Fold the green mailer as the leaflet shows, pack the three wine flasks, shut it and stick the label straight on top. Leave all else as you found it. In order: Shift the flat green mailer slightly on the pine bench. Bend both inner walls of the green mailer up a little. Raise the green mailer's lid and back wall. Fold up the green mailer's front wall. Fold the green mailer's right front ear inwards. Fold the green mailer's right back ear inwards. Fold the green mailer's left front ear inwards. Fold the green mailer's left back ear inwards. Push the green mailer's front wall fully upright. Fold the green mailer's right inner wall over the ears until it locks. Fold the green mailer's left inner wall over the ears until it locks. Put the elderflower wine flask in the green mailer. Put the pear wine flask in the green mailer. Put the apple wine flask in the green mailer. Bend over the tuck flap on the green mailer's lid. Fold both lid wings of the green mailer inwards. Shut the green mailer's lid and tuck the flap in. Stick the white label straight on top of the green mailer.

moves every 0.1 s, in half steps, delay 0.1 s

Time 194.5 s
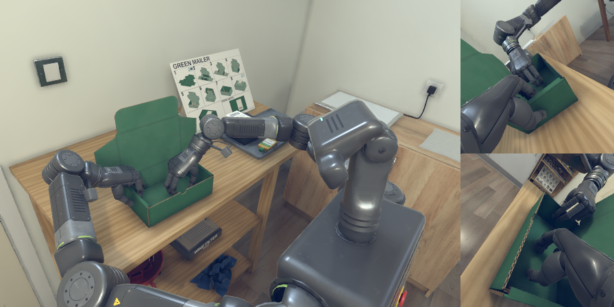C534 R476662434496600501422498437042t516519624i523576625m506575625r490541567l479539560e571617462 L446654412525596515425529441003t516471624i523452625m506453623r490457556l478458551e450633329

L503502496500500500500t502469487i496512494m499511493l500500499
L503510496504500503500t501475491i497509495m499508495
L503514496t501480493i499508496m499506496
L502512498502500500500t501482495i500507497m500505497
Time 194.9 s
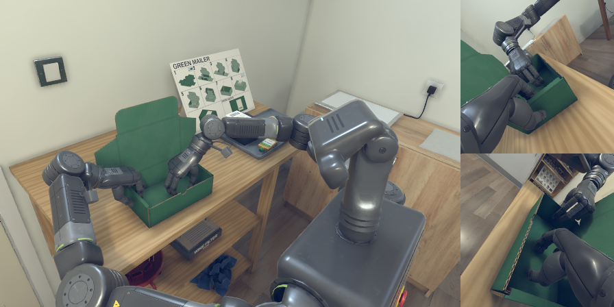C534 R476662434496600501422498437042t515519624i523576625m506575625r490541567l479539560e571617462 L446654412524596517424529442004t516471624i521451624m505452623r490456556l478458551e450633328

Lt501485496i499506498m501504498
L502512498t500486496i499505498
Lt500487496m500503498
L502514498t500488497i499504498m499503499
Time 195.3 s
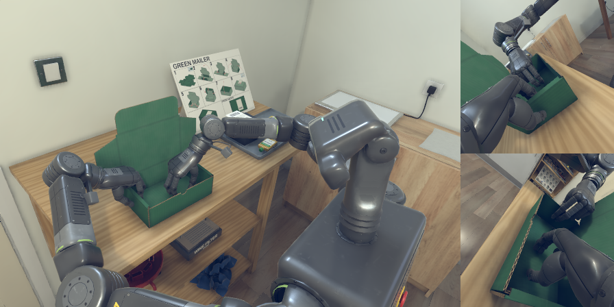C534 R476662434496600501422498437042t515519624i523576625m506575625r490541567l479539560e571617462 L446654412523596518424530442005t516471624i523451625m506452623r490456555l478458550e450634327

L502520498
L502526498t500489497i499504499m500503499
L502530498
L502534498
L502538498
